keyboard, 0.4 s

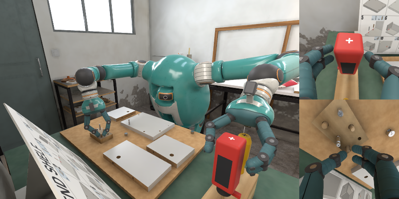R -211 333 572, 19 97 -17, 96 -14 25, 9, tips 0 -13 144, 12 13 146, -12 13 145. L 149 203 255, -61 50 -62, -70 2 71, 61, tips 0 40 145, 12 -39 147, -12 -39 147. Base. Camera 391, -1 32 95, 100 3 0

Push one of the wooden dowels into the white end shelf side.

R> f1 x1 thumb 0 -4 3 index 0 1 2 middle 0 1 2
